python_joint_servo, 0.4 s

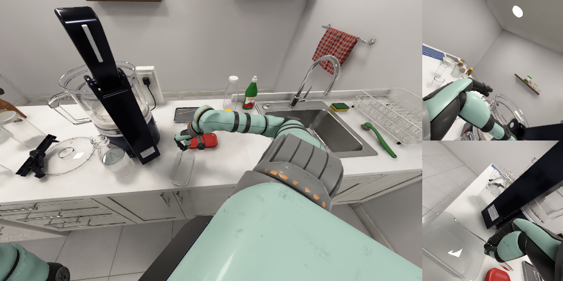R joints 5 64 -13 131 74 -76 41, 370 -277 125, 1 0 -100, 90 44 1, 0, tips 12 37 103, 17 42 105, 3 43 104. L joints 52 -4 -3 130 51 -116 133, 455 14 486, 38 -92 -12, -92 -39 8, 81, tips 13 10 103, 18 -89 104, 3 -89 105. Torso joints 373. Camera 54 -62 601, 41 -51 -75, -77 -64 2
right.servo_j([0.092, 1.125, -0.220, 2.292, 1.297, -1.334, 0.724])
right.gripper.move(0.000)
right.move_thumb(0.012, 0.037, 0.103)
right.move_index(0.017, 0.042, 0.105)
right.move_middle(0.003, 0.043, 0.104)
left.servo_j([0.908, -0.072, -0.045, 2.273, 0.896, -2.033, 2.324])
left.gripper.move(0.081)
left.move_thumb(0.013, 0.010, 0.103)
left.move_index(0.018, -0.089, 0.104)
left.move_middle(0.003, -0.089, 0.105)
torso.move(0.373)

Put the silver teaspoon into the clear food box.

right.servo_j([0.063, 1.070, -0.293, 2.322, 1.238, -1.298, 0.636])
right.move_thumb(0.014, 0.046, 0.100)
right.move_index(0.017, 0.035, 0.102)
right.move_middle(0.003, 0.042, 0.103)
left.servo_j([0.908, -0.072, -0.046, 2.272, 0.895, -2.032, 2.323])
